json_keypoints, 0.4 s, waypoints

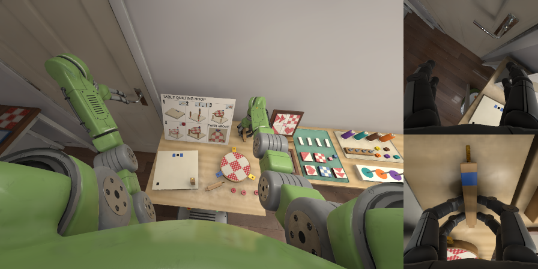R 596 -233 868, -13 1 -99, -1 -100 -1, 19, tips 19 -18 145, 18 17 145, -18 18 145, -18 -17 145. L 507 489 1171, 32 22 -92, 56 -83 0, 126, tips 18 74 147, 18 -74 147, -18 -74 147, -18 74 147. Base. Camera 102 8 1649, 51 5 -86, 10 -99 0
{"right": {"points": [611.8, -233.6, 987.4, 596.1, -213.2, 868.6, 595.7, -252.3, 868.3], "thumb": [18.7, -17.7, 145.4], "index": [18.4, 17.4, 145.1], "middle": [-18.4, 17.6, 145.3], "ring": [-18.4, -16.9, 145.5]}, "left": {"points": [468.2, 463.7, 1281.3, 547.4, 428.8, 1170.7, 466.0, 550.1, 1170.7], "thumb": [18.4, 74.0, 146.6], "index": [18.4, -74.1, 146.5], "middle": [-18.4, -74.1, 146.5], "ring": [-18.4, 74.1, 146.5]}, "base": [0.0, 0.0, 0.000]}

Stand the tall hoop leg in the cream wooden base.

{"right": {"points": [611.5, -233.7, 995.9, 595.7, -222.6, 877.0, 595.5, -243.2, 876.9], "thumb": [18.7, 10.5, 130.3], "index": [18.4, -20.8, 121.9], "middle": [-18.4, -22.1, 121.2], "ring": [-18.4, 22.4, 120.7]}, "left": {"points": [468.3, 463.5, 1281.4, 547.5, 428.7, 1170.7, 466.1, 550.0, 1170.7]}}
